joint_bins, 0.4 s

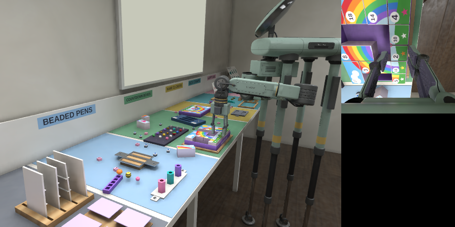R joints -118 96 79 132 78 95 100, 446 271 71, 0 0 -100, -90 43 0, 44. Torso joints 619. Base. Camera 614 1395 460, 7 -96 -26, -100 -7 1

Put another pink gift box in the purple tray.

171 141 123 118 116 126 98 114 128 128 128 128
